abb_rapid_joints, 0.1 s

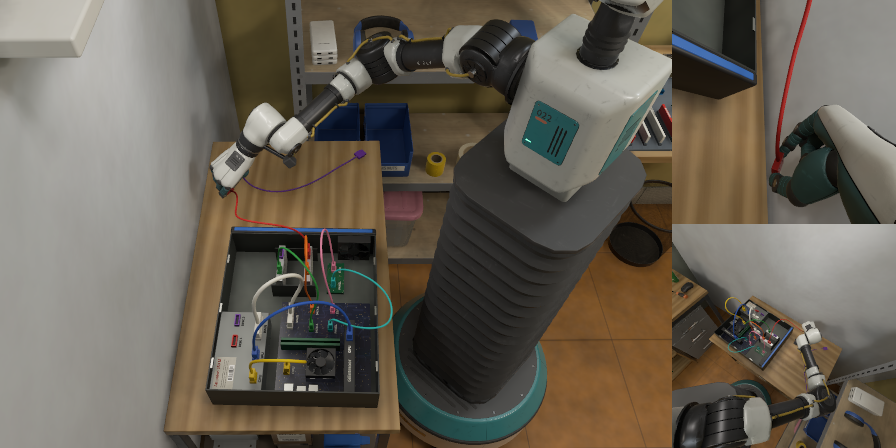R joints -14 60 89 40 -36 -5, 404 -603 111, 5 -38 -92, 99 15 -1, 10, tips 13 30 124, 16 63 125, 6 45 63, -10 43 56, -22 42 51. Torso joints 445. Base. Camera 857 248 1215, -42 -42 -81, -71 70 0
MoveAbsJ [-14.0,59.8,89.3,39.7,-36.5,-5.2], vmax, fine, tool0;
g_MoveTo 9.5;
Set_thumb [13.0,29.8,124.3];
Set_index [16.2,63.3,125.3];
Set_middle [6.3,45.3,62.6];
Set_ring [-9.8,43.2,55.6];
Set_little [-22.1,41.9,51.1];
Set_torso [445.5];
Set_base [0.0,0.0,0.0];

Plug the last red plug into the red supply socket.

MoveAbsJ [-10.0,63.1,89.1,58.3,-40.3,-18.0], vmax, fine, tool0;
g_MoveTo 0.0;
Set_thumb [17.0,52.8,116.3];
Set_index [19.2,41.3,117.3];
Set_middle [6.2,45.1,63.5];
Set_ring [-10.0,43.4,55.2];
Set_little [-21.8,42.0,51.2];
